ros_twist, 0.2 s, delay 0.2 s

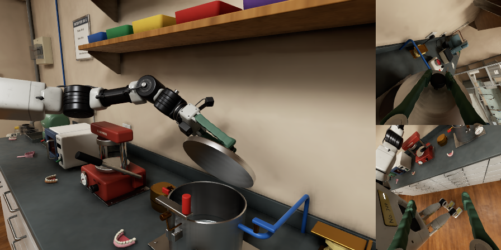R 335 -195 1275, 8 67 -74, 70 -57 -44, 124. L 923 211 1171, 69 -61 -40, -20 -69 70, 35. Camera 812 -375 1358, 0 98 -21, 100 0 1

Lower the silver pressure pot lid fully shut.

right_twist: {linear: {x: 0.000, y: 0.000, z: 0.000}, angular: {x: 0.00, y: 0.00, z: 0.00}}
right_gripper: {position: 0.124}
left_twist: {linear: {x: -0.050, y: -0.060, z: -0.037}, angular: {x: 0.61, y: -0.15, z: -0.23}}
left_gripper: {position: 0.000}
